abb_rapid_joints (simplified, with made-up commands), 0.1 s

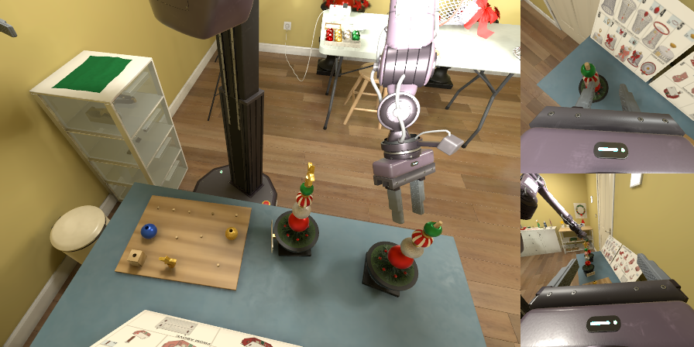R joints 68 49 -63 86 -45 58 -133, 528 -54 552, -17 98 -7, 98 17 10, 110. L joints 40 130 -103 108 -2 -14 -42, 159 729 313, 30 56 -78, 90 -42 4, 45. Torso joints 900. Base. Camera 560 669 765, -48 -40 -78, -65 76 1
T_ROB_R: MoveAbsJ [68.0,48.8,-62.6,86.1,-44.7,58.5,-133.4], v10, fine, tool0;
T_ROB_R: g_MoveTo 110.0;
T_ROB_L: MoveAbsJ [39.6,129.6,-103.0,108.0,-2.4,-13.8,-41.7], v10, fine, tool0;
T_ROB_L: g_MoveTo 44.9;
Set_torso [900.4];
Set_base [0.0,0.0,0.0];

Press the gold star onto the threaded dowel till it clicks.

T_ROB_R: MoveAbsJ [67.9,48.9,-62.5,86.2,-44.6,58.4,-133.3], v20, fine, tool0;
T_ROB_L: MoveAbsJ [40.0,124.2,-91.5,106.9,-20.2,-15.2,-28.0], v500, fine, tool0;
